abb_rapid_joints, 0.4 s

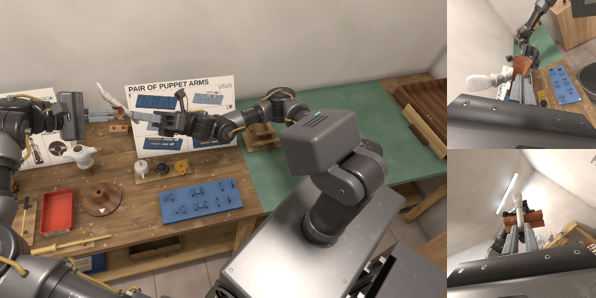R joints 67 29 -84 109 32 -2 -74, 572 25 453, 39 77 50, 82 -4 -57, 14. L joints 107 28 -95 68 -38 69 15, 593 72 476, -30 -88 -38, -49 48 -73, 2. Torso joints 744. Base. Camera 49 292 1047, 38 -47 -80, -73 -68 5
T_ROB_R: MoveAbsJ [66.6,29.3,-84.0,108.8,32.3,-1.9,-74.2], vmax, fine, tool0;
T_ROB_R: g_MoveTo 13.6;
T_ROB_L: MoveAbsJ [107.3,28.5,-95.2,68.4,-38.1,69.3,15.0], vmax, fine, tool0;
T_ROB_L: g_MoveTo 2.4;
Set_torso [744.2];
Set_base [0.0,0.0,0.0];

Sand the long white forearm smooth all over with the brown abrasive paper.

T_ROB_R: MoveAbsJ [66.7,29.2,-84.0,108.6,32.2,-1.6,-74.0], vmax, fine, tool0;
T_ROB_R: g_MoveTo 0.0;
T_ROB_L: MoveAbsJ [107.3,28.2,-95.2,68.0,-38.2,69.4,14.9], vmax, fine, tool0;
T_ROB_L: g_MoveTo 5.3;
